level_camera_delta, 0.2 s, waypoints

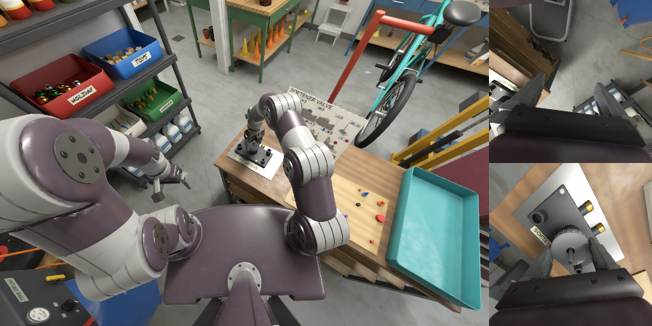R 49 748 525, 0 100 0, 84 0 54, 69. L -256 576 221, 0 100 0, -100 0 -3, 94. Base. Camera 857, 0 88 48, 100 0 0

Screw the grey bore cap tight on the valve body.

R500500500499501500489 L500500500500500500500 B500500500
